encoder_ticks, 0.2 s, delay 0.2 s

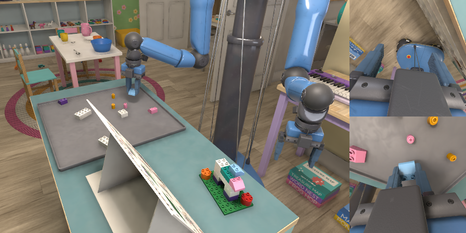R joints 54 -11 125 -1 -111 -53, 247 -445 873, 2 -5 -100, -1 -100 5, 30. L joints 2 10 100 0 -110 -2, 491 228 866, 0 0 -100, 0 -100 0, 94. Torso joints 700. Base. Camera 1198 21 1394, -82 -23 -53, -29 96 4
2657,1922,3472,2041,783,1440,30,2067,2164,3188,2048,792,2029,94,700,0,0,2048

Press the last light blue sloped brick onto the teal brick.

2434,1906,3510,2049,782,1755,0,2067,2164,3188,2048,792,2029,94,700,0,0,2048
